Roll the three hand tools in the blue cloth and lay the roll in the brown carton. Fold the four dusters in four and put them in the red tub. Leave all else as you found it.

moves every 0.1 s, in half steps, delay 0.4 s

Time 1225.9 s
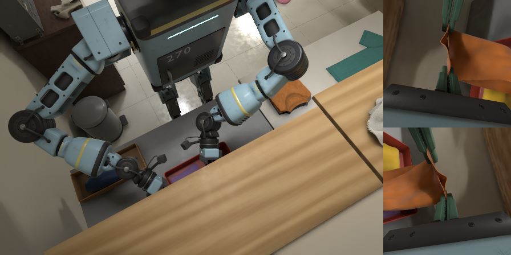C568 R482703266581534453519408465002e370658321 L501706279496535406483592535003e561644358

R501512496507500504500 L502510494507500504500
R503526490515500507500 L506522490515500507500
R505530488519500508500 L507526488518500510500
R503532490519500508500 L506526490518500510500
R502530491518502510500 L506526490518500510500
R502532491518502510500 L506528492519500508500
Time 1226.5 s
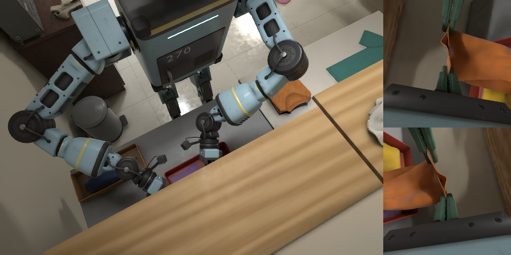C568 R482704266581536454519409463002e370657320 L501706278496537407482591537003e561644358

R502532491516500509500 L506528492518500507500
R502532491514500509500 L505528491515500507500e491500498
R501530493512500507500 L504528493512500505500
R501530493510500506500 L504528493509500505500
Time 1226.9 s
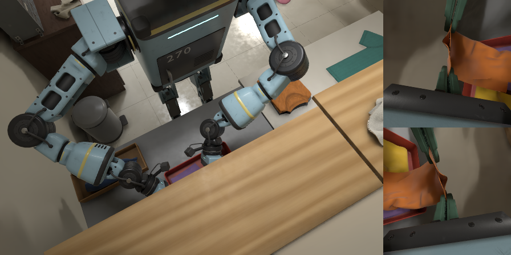C568 R483711264578547459525417451002e376652314 L502712275493549413475584549003e562645358

R502532494510500506500 L505530494510500506500
R504532493509500505500 L505530494512500505500e500520500
R504532493509500505500 L505530494510500503500e500528503
R501532496512500505500 L504530495509500505500
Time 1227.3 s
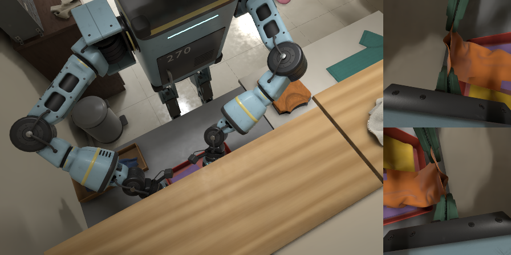C568 R484717262575555464529423443002e382647309 L503718274490557418471577557003e561646358

R501516496 L504514495
hold
hold
hold
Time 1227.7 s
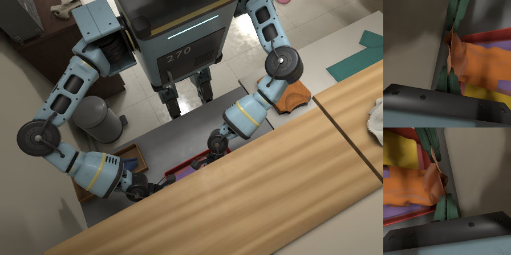C568 R484725261573561469533430437002e388646305 L504725272488564424469570564003e560651358

hold
R493482505494500498500 L496480502494498498500
R488464511487500494500 L489460504487498494500
R486458514484500491500 L485454508484500491500
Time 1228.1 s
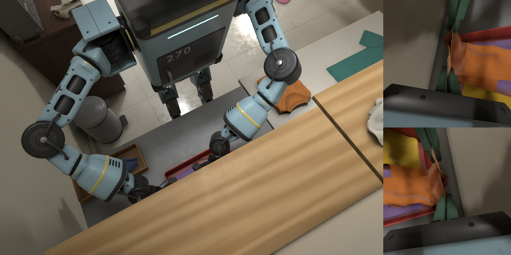C568 R485727260572563471533432435002e391644304 L504727271487565425468569565003e560652358

R487458515484500491500 L485456511484500491500
R489458517485500493500 L488458514487500494500
R490460518488500493500 L490460518488500495500
R490460521490500494500 L490460521490500494500e504476498
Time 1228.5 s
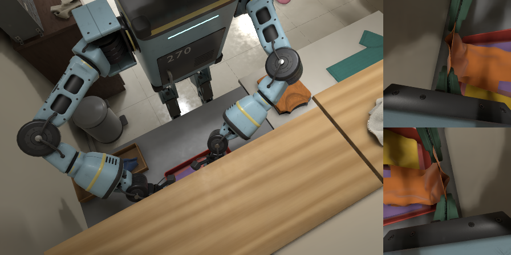C568 R484723261573560468532428438002e386646307 L503723272489561422469572561003e560651358

R488462524490500494500 L488464524490500494500e501476498
R487464525491500495500 L487466525491500495500e501480498
R487466528494498498500 L487468525494500498500
R487470531500498500500 L485470527500500500500
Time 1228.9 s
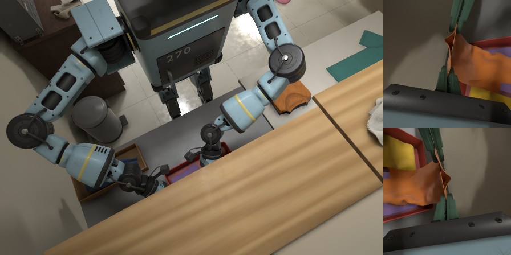C568 R481714265576552462527420446002e376650314 L501714275492553416473580553003e562648358

R487472531504500501500 L484470531504500501500
R486474532506500502500 L483474533506500502500
R484474531506500502500 L483474533506500502500
R484474531507500504500 L483474533507500504500e502472501
